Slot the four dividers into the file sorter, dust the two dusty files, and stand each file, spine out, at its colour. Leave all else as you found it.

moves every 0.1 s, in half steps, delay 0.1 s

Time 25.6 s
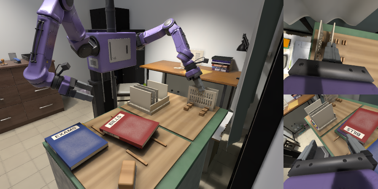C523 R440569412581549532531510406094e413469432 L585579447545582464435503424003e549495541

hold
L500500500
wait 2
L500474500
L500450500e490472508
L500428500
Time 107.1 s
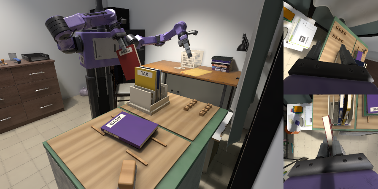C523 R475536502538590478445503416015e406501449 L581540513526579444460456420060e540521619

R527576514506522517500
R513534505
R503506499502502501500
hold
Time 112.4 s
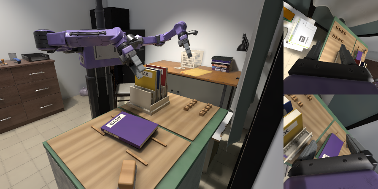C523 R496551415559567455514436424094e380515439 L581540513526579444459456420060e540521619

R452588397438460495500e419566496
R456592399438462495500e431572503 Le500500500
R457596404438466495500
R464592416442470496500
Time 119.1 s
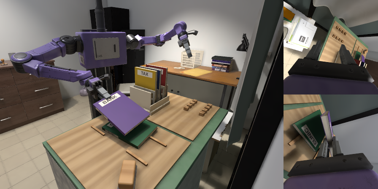C523 R460572411564534431506408460016e342539449 L581540513526579444460456420060e540522619

R489434577560542494500e541484478
R483434583560542496500
R479434590559542498500
R473432596560544501500
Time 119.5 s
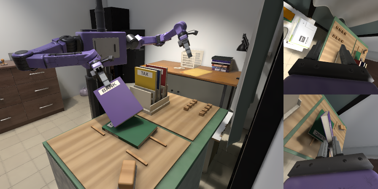C523 R457560427544563436489433427016e350535445 L581540513526579444460456420060e540521619

R471434604558546504500
R467436611557548506500
R467438618556548508500
R470442624558550509500
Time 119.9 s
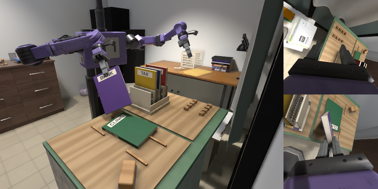C523 R452551444527582450472457414016e362526440 L581540513526579444460456420060e540521619

R480450630558550509500
R499468639556550508500e590468493
R521488641554550504500e597490497
R544512626547544500500e597518502
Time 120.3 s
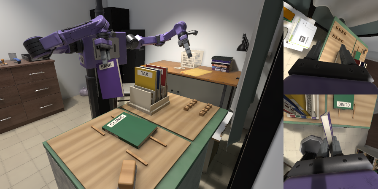C523 R450545468511597476449485415015e377520439 L581540513526579444460456420060e540522619

R557528604538536495500e589542507 Le499498502
R545528564525524494500e562544509
R526516530e534528506
Re508508502
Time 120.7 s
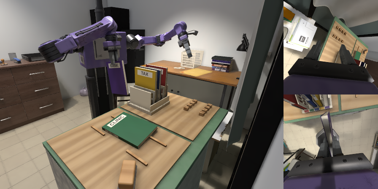C523 R458549481510599492436500424015e389526440 L581540513526579444460456420060e540522619

R502500501
hold
hold
R521500485
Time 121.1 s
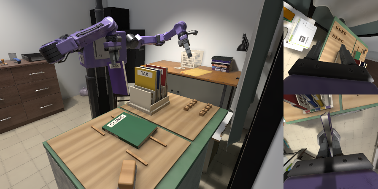C523 R458549481510599492435501424015e389526440 L581540513526579444460456420060e540521619

R541500466497500501500
R555500454497502501500
R559500449499502502500
R565500446501502503500
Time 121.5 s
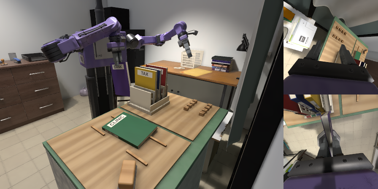C523 R466550475509599492435500424015e392524441 L581540513526579444460456420060e540521619

R569500439503500507500
R576500436505500508500
R579500433508500510500
R581500430508500510500
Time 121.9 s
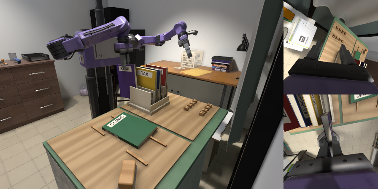C523 R478550464504600495434499424015e400521443 L581540513526579444460456420060e540521619

R581500430508500510500
R581498430508500510500
R579498433508500510500
R566498444
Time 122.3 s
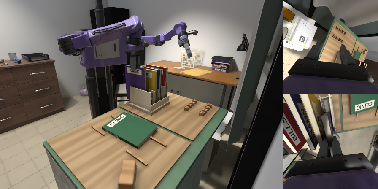C523 R493550452497600501435499424015e413515449 L581540513526579444460456420060e540521619

R548500459
R525504478
R508510491
R500516500
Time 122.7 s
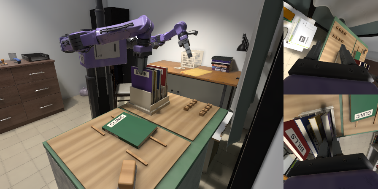C523 R499551446496600502435499424015e419514454 L581540513526579444460456420060e540521619

R499518502
R499512502
hold
hold
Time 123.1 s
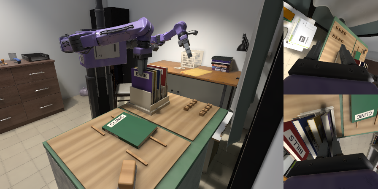C523 R499553446496600502435499424015e419515453 L581540513526579444460456420060e540521619

hold
R500498500
R500498500
R500498500
hold
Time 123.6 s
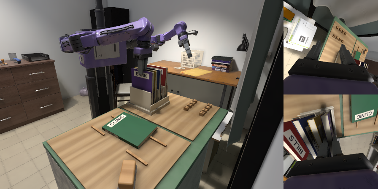C523 R499553446496600502435499424015e419515453 L581540513526579444460456420060e540521619

R499500502500500500510
R500500500500500500507
R500498500
R500478500
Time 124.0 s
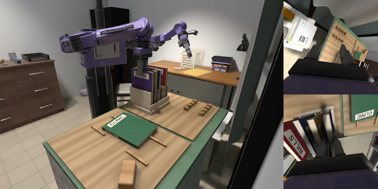C523 R499553446496600502435499424022e419515454 L581540513526579444460456420060e540521619

R500452500
R500428500
R498418499500500500518
R496430479485486498500
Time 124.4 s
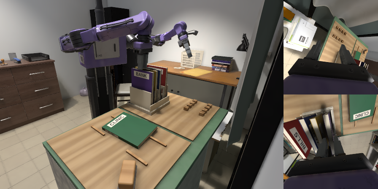C523 R499543446496600502435499424024e420508456 L581540513526579444460456420060e540521619

R492450451466468494535
R489480426450454491500
R486504415443450490519
R484528409441448490500
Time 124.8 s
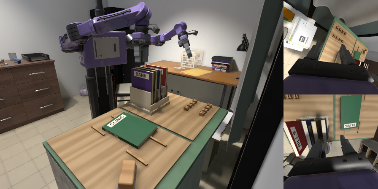C523 R498537436503597477452482414078e414504453 L581540513526579444460456420060e540521619

R485546407441448493515
R487564408443446494500
R488574411443446494500e422568456
R489584417443444494500
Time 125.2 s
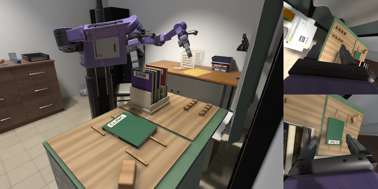C523 R495547420519584449479452415093e402512444 L581540513526579444460456420060e540521619

R490586424444444492500
R492588432447442492500
R492584439450440491500
R491582445453438493500
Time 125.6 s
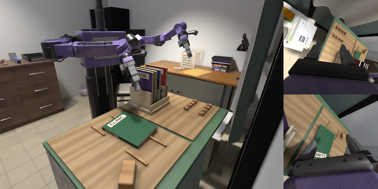C523 R494564406546560435507424435093e386525440 L581540513526579444460456420060e540521619

R487576452456436492500
R482568456457434493500
R474562461458432496500
R465556461460432497500
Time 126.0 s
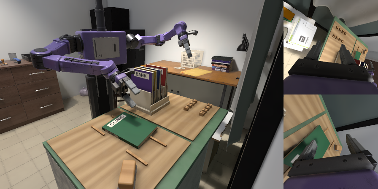C523 R491574399569544443523412459093e371535440 L581540513526579444460456420060e540521619

R458552461462434498500
R465538470470452499500
R478518482
hold
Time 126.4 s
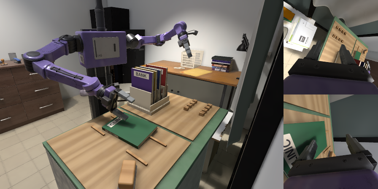C523 R485582394585535460531406485093e362538442 L581540513526579444459456420060e540521619

R501498498500498500500
hold
hold
hold
